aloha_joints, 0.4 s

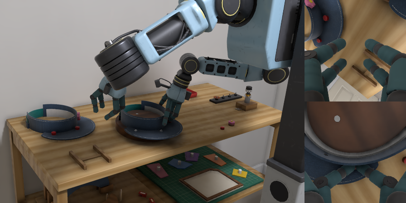R joints 25 2 -59 84 23 -76 88, 408 91 855, 17 27 -95, 86 -51 1, 112, tips 19 -89 118, 19 82 122, -19 9 126, -19 -8 125. L joints -6 65 -19 122 37 -71 71, 418 342 925, 36 10 -93, -79 -49 -36, 27, tips 18 22 131, 19 -21 131, -19 -22 131, -19 22 131. Torso joints 816. Base. Camera -556 864 1365, 76 -56 -34, -57 -82 5
[-0.098, 1.131, -0.332, 2.128, 0.647, -1.244, 1.243, 0.24, 0.018, 0.022, 0.131, 0.019, -0.021, 0.131, -0.019, -0.022, 0.131, -0.019, 0.022, 0.131, 0.440, 0.040, -1.025, 1.462, 0.395, -1.332, 1.545, 1.00, 0.019, -0.089, 0.118, 0.019, 0.082, 0.122, -0.019, 0.009, 0.126, -0.019, -0.008, 0.125, 0.816, 0.000, 0.000, 0.000]

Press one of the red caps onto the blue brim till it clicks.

[-0.094, 1.131, -0.332, 2.128, 0.651, -1.248, 1.240, 0.24, 0.018, 0.022, 0.131, 0.019, -0.022, 0.131, -0.019, -0.022, 0.131, -0.019, 0.022, 0.131, 0.439, 0.039, -1.023, 1.464, 0.393, -1.336, 1.544, 1.00, 0.019, -0.089, 0.118, 0.019, 0.083, 0.122, -0.019, -0.007, 0.119, -0.019, 0.007, 0.118, 0.814, 0.000, 0.000, 0.000]
